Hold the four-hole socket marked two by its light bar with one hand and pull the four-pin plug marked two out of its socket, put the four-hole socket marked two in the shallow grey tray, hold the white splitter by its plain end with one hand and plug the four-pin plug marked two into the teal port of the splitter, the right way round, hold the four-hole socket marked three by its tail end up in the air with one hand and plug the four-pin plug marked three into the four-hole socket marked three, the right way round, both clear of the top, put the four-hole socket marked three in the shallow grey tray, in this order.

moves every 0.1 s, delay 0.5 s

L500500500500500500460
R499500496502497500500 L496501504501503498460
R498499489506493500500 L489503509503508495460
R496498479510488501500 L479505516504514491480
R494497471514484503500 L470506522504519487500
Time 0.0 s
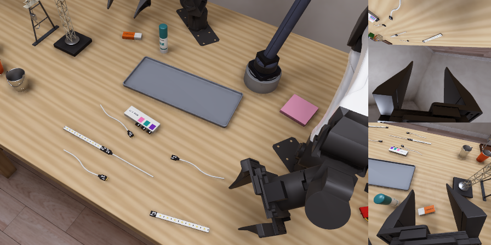C554 R455655453475560424403486521075 L526656312416555499517524405075

R492497465516483504500 L465507527503522485500
R490497461518482506500 L462508530502523484500
R490496458518483507500 L459510533500523483500
R489496455518484509500 L455512536497523483500
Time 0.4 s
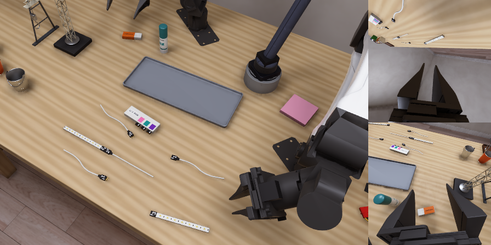C554 R455655451479563425402485515075 L524656314418558505513526404023

R489496458515488510500 L453513539494523484500
R490498466512491509500 L451513541492521485500
R493499477507495506500 L451513541490519487500
L449513540488517489500
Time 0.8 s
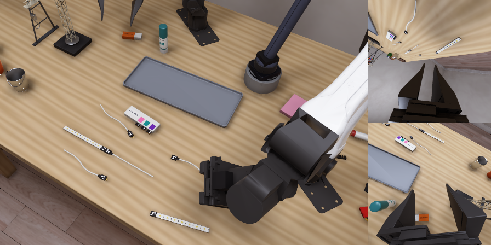C554 R454655440491576435402480491075 L511659323433570526493529405023

L448514539487515492500
L448515538486514494500
L449516537486512496500
L449516536486510498500
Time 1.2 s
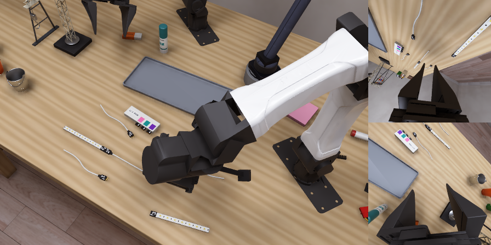C554 R452654427492585448407474472075 L494663335455582535474526407023

L452518533487508500500
L457521529489506502500
L469526521492505502500
L484530512495503500500
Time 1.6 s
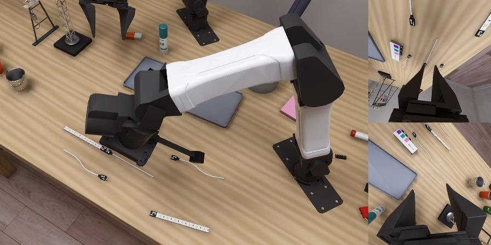C554 R451654425491586449408473471075 L476667347468590529459514410023

L494526506
hold
L499507500
hold
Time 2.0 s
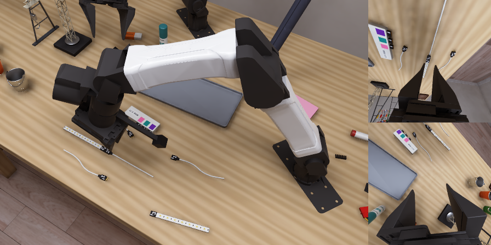C554 R451654425491586449408473471075 L459673357470594518451501413023

hold
hold
hold
L500503498500499501500
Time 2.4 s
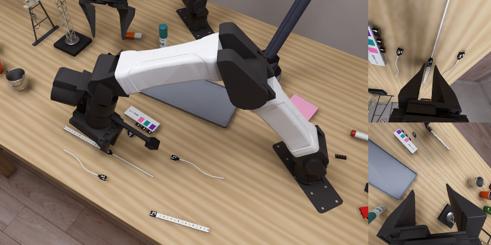C554 R451654425491586449408473471075 L456680359470594516449498414023

L499503497501499502500
L500510498501499501500
L500515498501499499500
L500514498
L499511498
hold
L501508499
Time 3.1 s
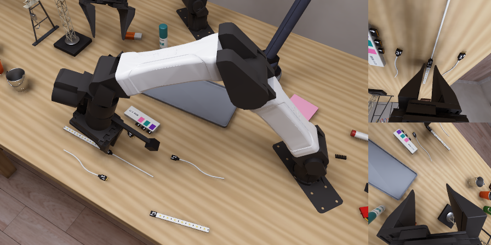C554 R451654425491586449408473471075 L456681359469594516450498414023

hold
hold
L501509499500499499477
hold
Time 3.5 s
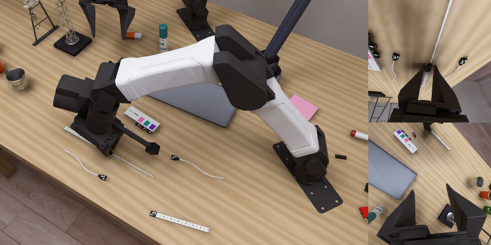C554 R451654425491586449408473471075 L456684359469594517450499413023

L500508497
L499508497499500500500
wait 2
R503501493502498503460 L500489499499500501500
R508506487503497506460 L501471503499503502500
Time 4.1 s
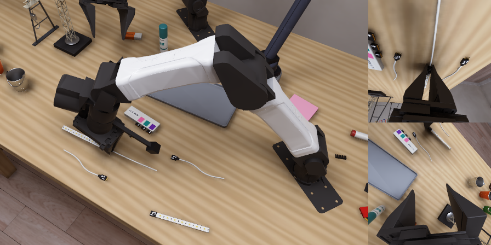C554 R451654425491586449408473471075 L456684359469594517450500413011

R508517481504496506460 L505460515496510505500
R504529482504496505476 L507457531492518510500
R498530488 L510463546489525514500
R495525494 L515473552488529516500
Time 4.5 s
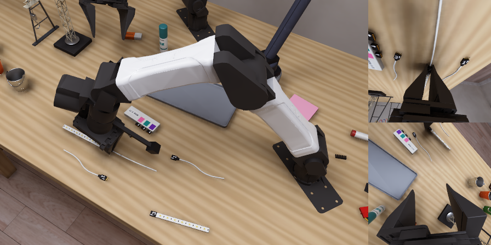C554 R451654425491586449408473471075 L456684359469594518450500413011

R495516498 L519485553488530516500
L520492550488529515500
L517495541489524513500
L512495530492518510500
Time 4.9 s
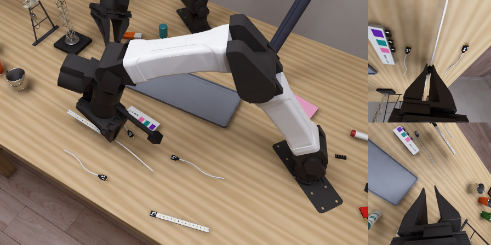C554 R453660419488587452412468465023 L458674366467593516439492421011

L507495518
hold
L500496503500502502500
hold
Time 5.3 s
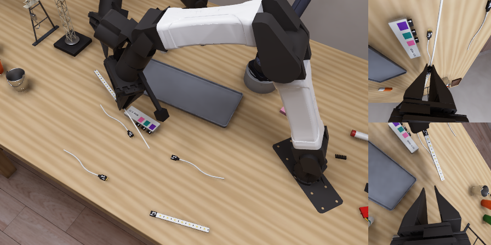C554 R452664418488587452412468464023 L464668384456588516420470449011

L499497500
hold
hold
hold
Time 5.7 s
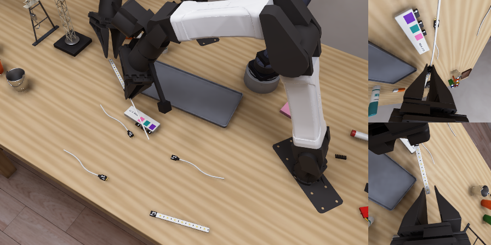C554 R452664418488587452412468464023 L466668390453587517416463460011

R500502501502500496500
R500500501504499491500
R500499501506497484500
R499499501507497481500
R499500502506498483500
R501500502505498486500
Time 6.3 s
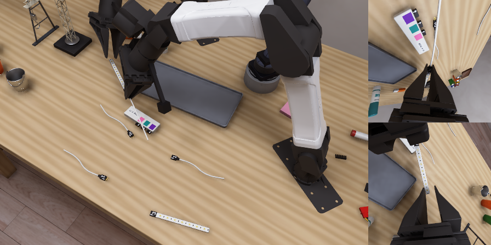C554 R452665418488587452412468464023 L466668390453587518416462461011

hold
hold
R499499500
hold
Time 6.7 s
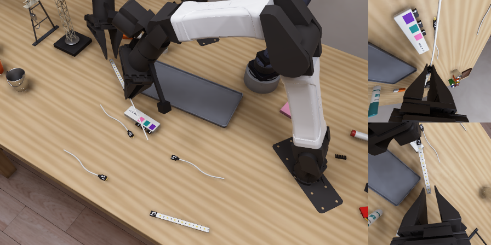C554 R452665419505591459409487460023 L466668390453587518416462461011

hold
hold
hold
R499503500500501498500
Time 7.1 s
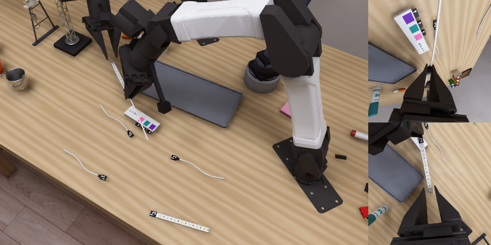C554 R453665419514592463409497459023 L466668390453587518416462461011

R499507500500502497500
R499510500
R500511499
R501510500
R500508500
hold
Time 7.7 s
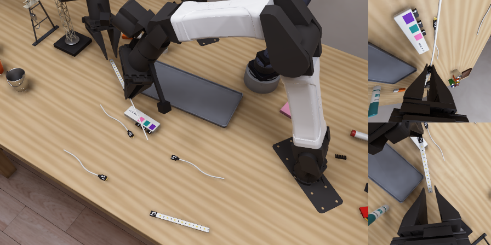C554 R452665420514592463409498459023 L466668390453587518416462461011

R500503500
hold
hold
R501502500499500499477
